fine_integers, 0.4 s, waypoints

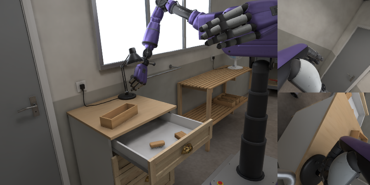R 444 -889 202, 31 -64 -70, 47 74 -48, 0, tips 37 77 140, 30 84 218, 11 76 130, -17 70 116, -38 68 104. L 729 27 679, 12 -91 -40, -99 -9 -8, 168, tips 26 18 216, 37 -182 218, 7 -183 219, -22 -184 213, -49 -181 180. Camera 1554 448 710, -63 -71 -30, -73 68 -7
44435,-88950,20174,4953,24878,-8531,0,3666,7709,14037,3002,8397,21804,1093,7637,13024,-1742,7008,11594,-3843,6768,10400,72899,2682,67882,15657,-14985,11087,16800,2622,1847,21620,3686,-18235,21831,697,-18293,21925,-2192,-18398,21274,-4911,-18075,18002

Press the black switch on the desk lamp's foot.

44603,-88702,20354,4843,24769,-8394,0,3628,7682,13999,2973,8359,21769,1094,7646,13025,-1709,6991,11631,-3839,6768,10390,72791,2692,67933,15613,-15004,11093,16800,2618,1846,21620,3688,-18232,21832,697,-18291,21926,-2195,-18398,21274,-4912,-18073,18003
